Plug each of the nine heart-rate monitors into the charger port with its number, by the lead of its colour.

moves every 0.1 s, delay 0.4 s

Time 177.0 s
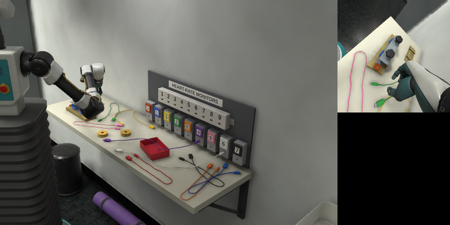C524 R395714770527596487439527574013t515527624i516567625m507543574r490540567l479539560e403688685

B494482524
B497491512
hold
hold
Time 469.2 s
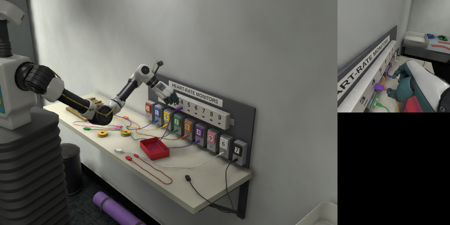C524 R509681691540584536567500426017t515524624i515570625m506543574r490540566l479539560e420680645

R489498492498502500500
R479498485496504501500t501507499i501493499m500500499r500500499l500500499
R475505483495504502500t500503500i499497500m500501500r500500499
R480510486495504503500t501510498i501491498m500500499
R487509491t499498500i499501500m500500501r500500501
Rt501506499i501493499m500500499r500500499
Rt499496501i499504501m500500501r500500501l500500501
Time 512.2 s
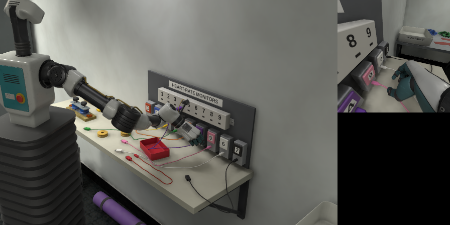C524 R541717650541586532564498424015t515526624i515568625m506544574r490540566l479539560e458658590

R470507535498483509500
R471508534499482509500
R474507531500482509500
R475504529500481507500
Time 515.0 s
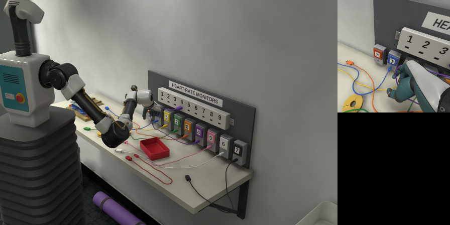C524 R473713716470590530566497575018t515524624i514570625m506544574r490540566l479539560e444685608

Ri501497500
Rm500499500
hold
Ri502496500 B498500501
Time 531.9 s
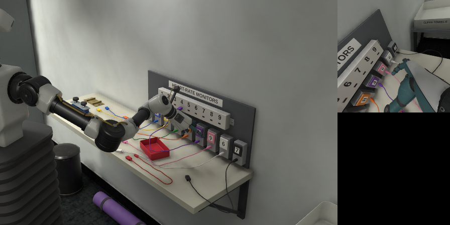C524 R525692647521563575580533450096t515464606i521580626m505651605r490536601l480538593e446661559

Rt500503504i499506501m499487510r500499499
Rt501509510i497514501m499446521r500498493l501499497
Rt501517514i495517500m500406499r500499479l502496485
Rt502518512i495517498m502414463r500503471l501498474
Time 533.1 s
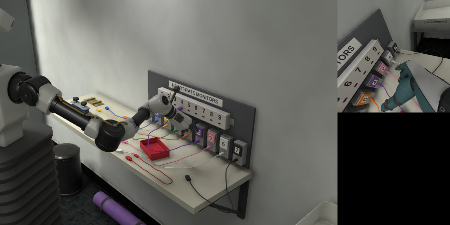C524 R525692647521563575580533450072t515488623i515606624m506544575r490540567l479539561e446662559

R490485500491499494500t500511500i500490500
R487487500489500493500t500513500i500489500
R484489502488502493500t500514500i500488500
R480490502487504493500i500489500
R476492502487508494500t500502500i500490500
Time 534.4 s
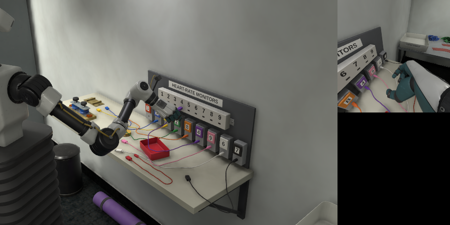C524 R510684646539583540572498431019t515523624i516570625m506543574r490540566l479539559e435681583

Rt500498500
hold
hold
hold
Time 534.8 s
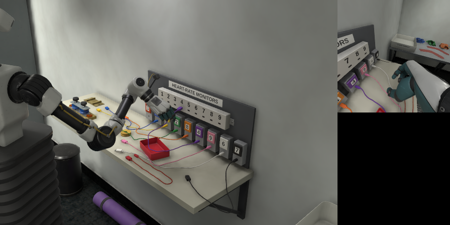C524 R505684646540588526564494424018t515524624i515570625m506543574r490540566l479539559e430684595

hold
R499498499
hold
hold
R498498499
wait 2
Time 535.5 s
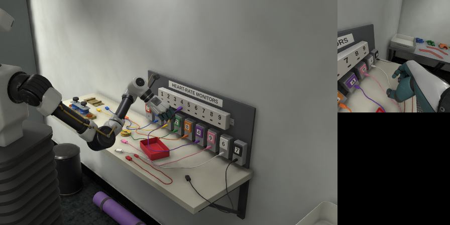C524 R505684646540588526564494424020t515522624i515571626m506543574r490540566l478539560e430684595

B501501500
B508504500
B518510500
B529516500
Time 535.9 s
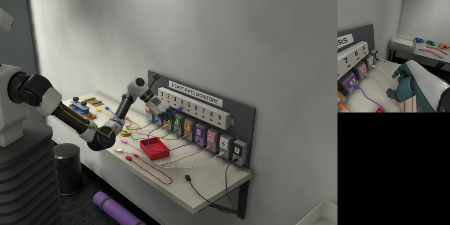C524 R504684646540588526564494424020t515522624i515571626m506543574r490540566l478539560e430684595

B537521501
B542524501
B544525501
B543524500
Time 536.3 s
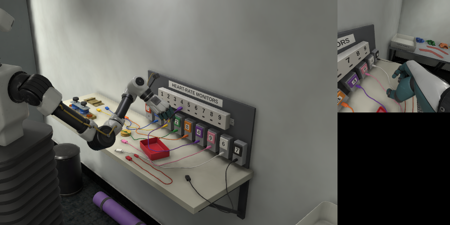C524 R504684649540588527564494424020t515522624i515571626m506543574r490540566l478539560e430684598

B540522500
B532518500
B523513501
B512507500
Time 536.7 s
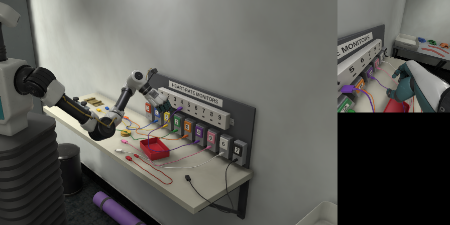C524 R501684671540588526565494424020t515522624i515571626m506543574r490540566l478539560e427684618

hold
hold
hold
hold
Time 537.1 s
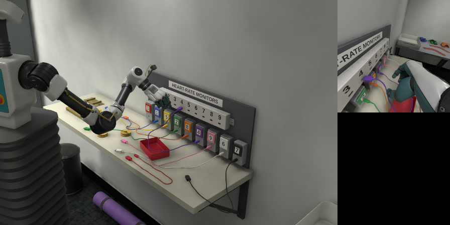C524 R499684686540588526564493424020t515522624i515571626m506543574r490540566l478539560e426684632

hold
hold
hold
hold
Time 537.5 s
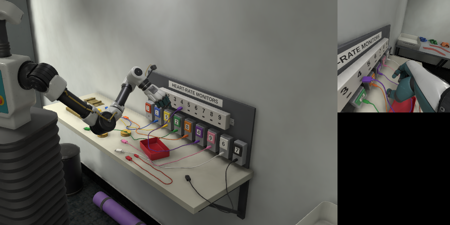C524 R500684683540588526564494424020t515522624i515571626m506543574r490540566l478539560e425684633

hold
R503491503502499498500
R508485508504498497500
R515484514505498498500
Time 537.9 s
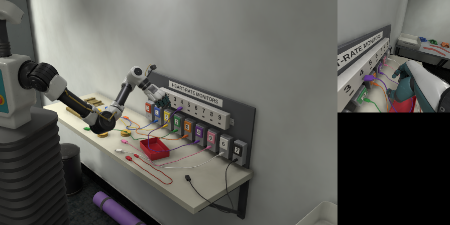C524 R499684685539588526564494424020t515522624i515571626m506543574r490540566l478539560e425684634

R518489516506498500500
R517495515505499501500
R513500511504499501500
R506501506
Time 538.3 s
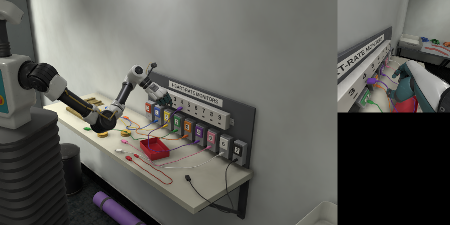C524 R502681687541586530566495425020t515522624i515571626m506543574r490540566l478539560e426683635

hold
hold
hold
hold
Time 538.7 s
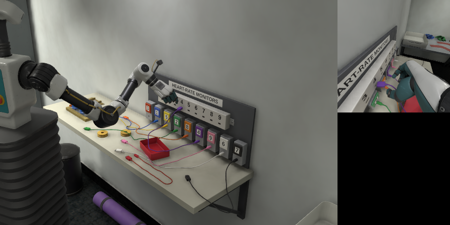C524 R509680693539585535567500426020t515522624i515571626m506543574r490540566l478539560e428679640

R502503501502497498500t500504499i500497499
R505507503504493496500t501509498i501491498m500500498r500500498l500500499
R507510503505491495500t500504500i500497500m500501500r500500499l501500500
R508509503506491495500t501507499i501493499m500500498r500500498l501500498
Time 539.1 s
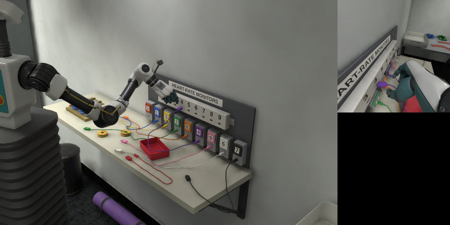C524 R509680693539585536567500426020t515522624i515571626m506543574r490540566l478539560e428679640

R508510503506491495500t499497501i499503501m500500501r500500501l500500501
R508509503506492495500
R506508502505493495500t499495501m500500502
R504506501505495495500
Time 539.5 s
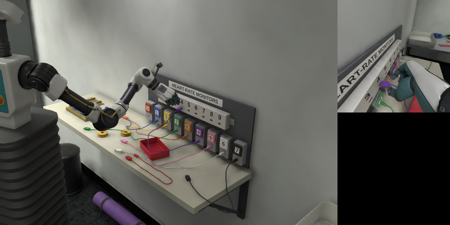C524 R511684694540581543573500432012t515528624i516566625m506544573r490540565l479539559e428681635

R501504501506496496500t500499500
R499503500506498497500
R499501500505499497500
R499502500504499497500
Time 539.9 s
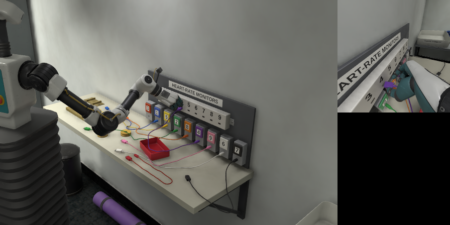C524 R515688696540575553580500440015t515526624i515568625m506543574r490540566l478539560e429682626

R499502500505498497500
R499502500505498497500
R499502500505499497500
R500502500505499496500
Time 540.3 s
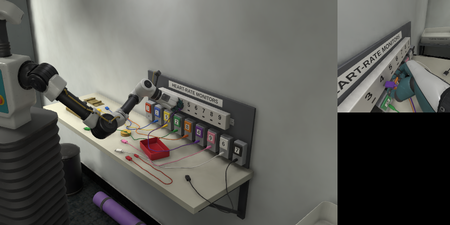C524 R515689696542568560582501443016t515525624i515568625m506543574r490540566l478539560e429682621

R500502500505499496500
R500501500504499497500
R499501500504499497500
R499502500505498497500
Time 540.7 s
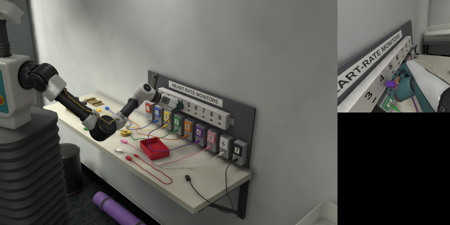C524 R516691697543562565583501444016t515525624i515568625m506543574r490540566l478539560e429683617

R499503499505498497500
R500502499505499497500
R500502500505499496500
R499502501505499497500
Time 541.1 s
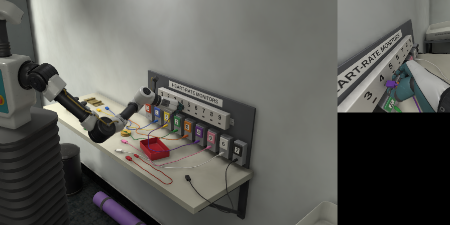C524 R516692697545556569584500446016t515525624i515568625m506543574r490540566l478539560e428683614

R499502500504499497500
R499501500504499497500
R499501500
hold
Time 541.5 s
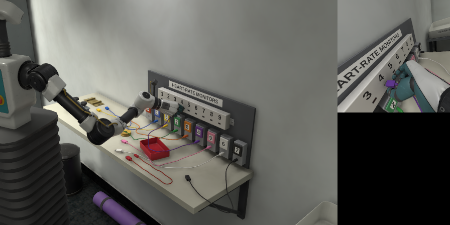C524 R517693697546549574585500447016t515525624i515568625m506543574r490540566l478539560e427684611

hold
hold
hold
hold
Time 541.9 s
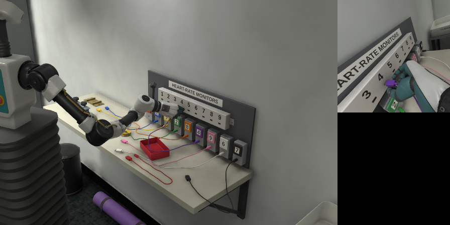C524 R517694697546545577586500448016t515525624i515568625m506543574r490540566l478539560e426685609

R500498501
hold
R499498501
hold
hold
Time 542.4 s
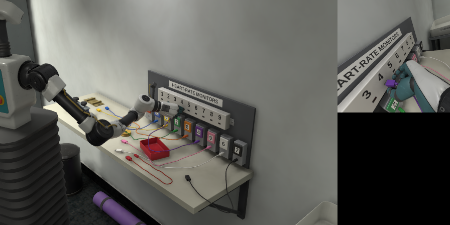C524 R517694697546545577586500448016t515525624i515568625m506543574r490540566l478539560e426685609

Rt500505500i500495500
hold
Ri500495500
Rt500504500i500495500
Rt500504500i500495500
Rt500501500
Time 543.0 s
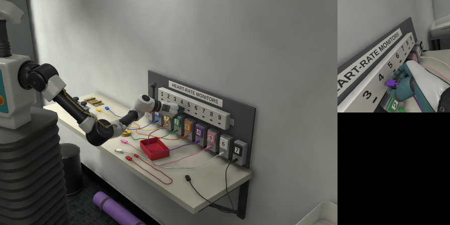C524 R517694697546545577586500448015t515526624i515568625m506543574r490540566l478539560e426685610

Rt501509498i502489497m500500499r500500499l501500499
Rt502522492i504477491m500500497r500500497l501500497
Rt504533486i507467484
Rm500500497r500500497l501500497
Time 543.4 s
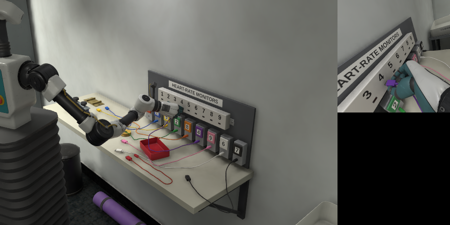C524 R517694697546545577586500448007t515531625i515562626m506543574r490540566l478539560e426685610

Rm500500497r500500497l500500498
Rm500500497r500500497l500500498
Rm500500497r500500497l500500498
hold
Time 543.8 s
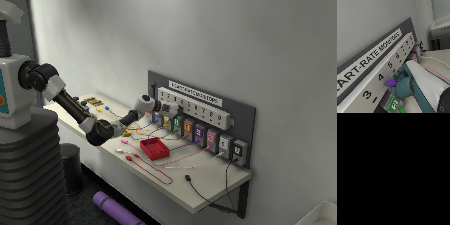C524 R517694697546545577586500448005t515532624i516560626m506544572r490540563l479539557e426685610

Rm500500497r500501497l500501498
hold
R497498501500503500500m500500497l500501498
R496498502500508500500m500500497r499501499l500501498
R495498503500512500500
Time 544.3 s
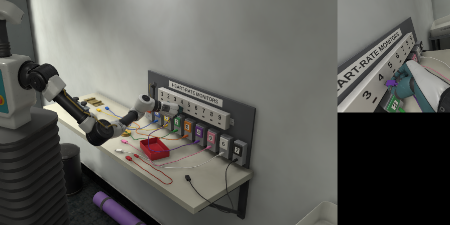C524 R517694697546545577586500448005t515532624i516560626m506544568r491540559l479539554e426685610

R494498504500514500500
R495498504500515500500m500501499r500501499l500501499
R495498505500515500500
R496498504500511499500
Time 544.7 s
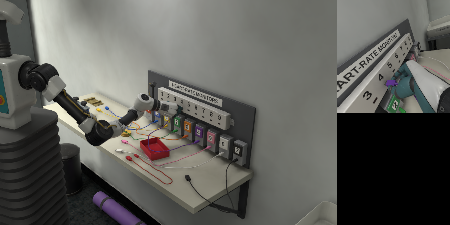C524 R516694698551545573582500442005t515532624i516560626m507544564r490541557l478541552e425686612

hold
hold
R501498501
R501498502
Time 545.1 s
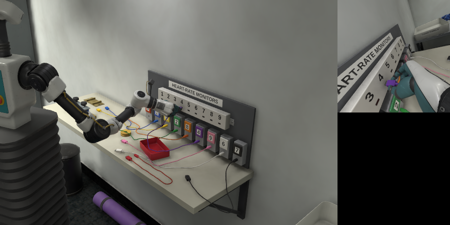C524 R515694699565545561569500427005t514533624i515560626m507545563r490542556l478542551e420690624

hold
hold
R502499504501502501500
R503499505502505501500
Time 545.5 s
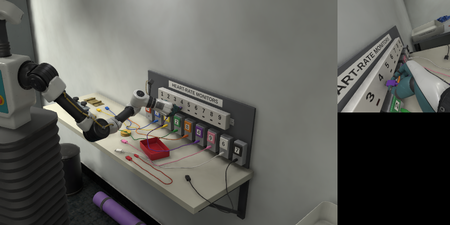C524 R515694699567544560567500426005t514533624i515560626m507545563r490542556l478542551e419691627

R504498507501505501500
R505498508501504500500
R505497508
R506497508501502500500
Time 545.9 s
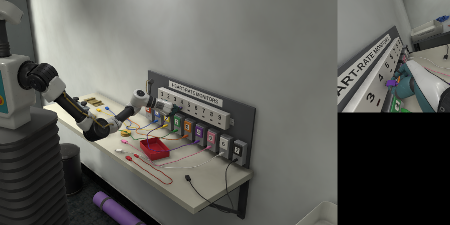C524 R515694699568545559565501424005t513533624i515560626m507545563r490542556l478542551e419691628

R506499508
R505501508
R506503508
R506503508
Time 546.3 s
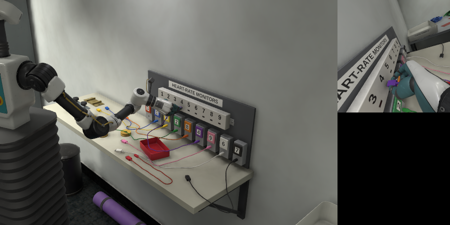C524 R515693699570544556561502421004t512534624i515561626m507545563r490542556l478542551e418690633

R506501508500500500500
R507499508
R507496507
R508497507
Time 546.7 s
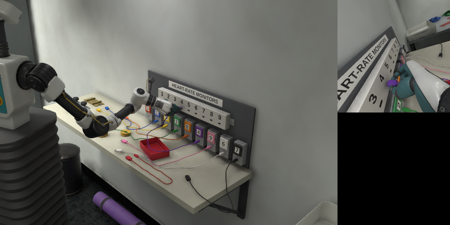C524 R516694700571545555560503420004t512534623i515561626m507545563r490542556l478542551e418690634

R508499506501500499500
R507501506
R507503506
R507503507
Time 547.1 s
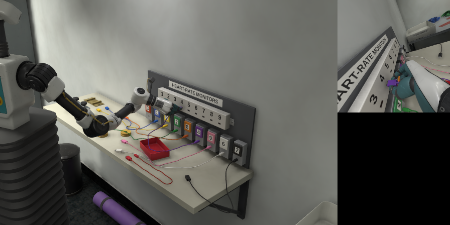C524 R516693700571545554559503420004t511534623i515561626m507545563r490542556l478542551e418690635

R507502507
R506499508
hold
Rt508530487i507466483r500501500
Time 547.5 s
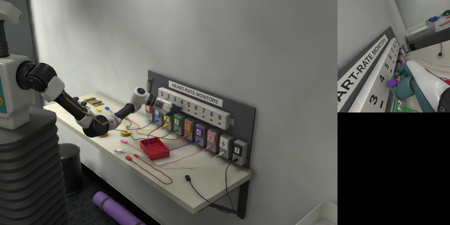C524 R516693700571544554559503419004t511534623i515561626m507545563r490542556l478542551e418690635

hold
hold
R506499507
R506497507
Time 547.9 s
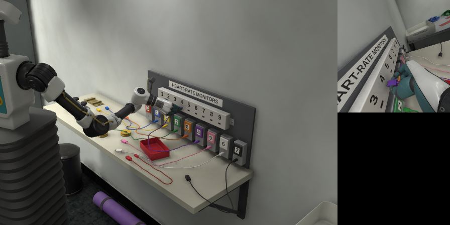C524 R516693700571544554559503419003t511535623i515561626m507545563r490542556l478542551e418689636

R506499507
R505501507
R505502507
R505503507
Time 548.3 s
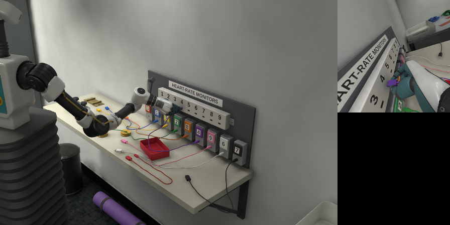C524 R516693700571545554559503419003t511535623i515561626m507545563r490543556l478542551e418689636

R506502507
R506499506
R507497506
R507497505
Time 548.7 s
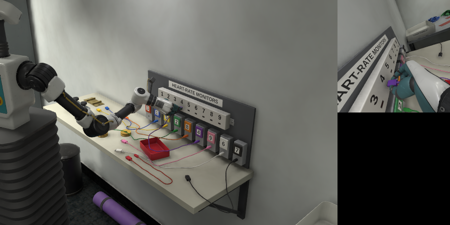C524 R516693700571544554559503419003t511535623i515562626m507545563r490543556l478542551e418689636

R507498505
R507501505500500499500
R507503505
R507503505
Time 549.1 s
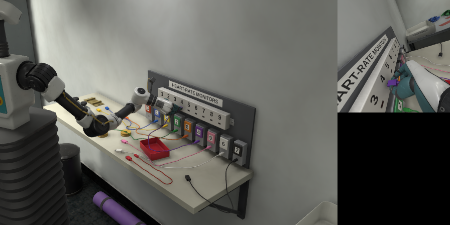C524 R516693700571545554559503419003t511535623i515562626m507545563r490543556l478542551e418689636

R506502505
R506500506
R506499506
hold
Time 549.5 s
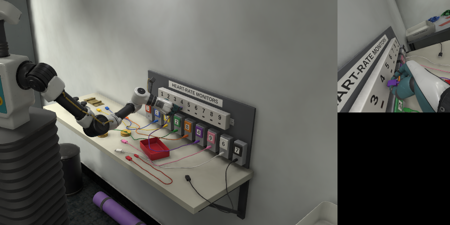C524 R516693700572544554559503419004t511535623i515561626m507545563r490543556l478542551e418689636

hold
R506498506
R506497506
R505498506
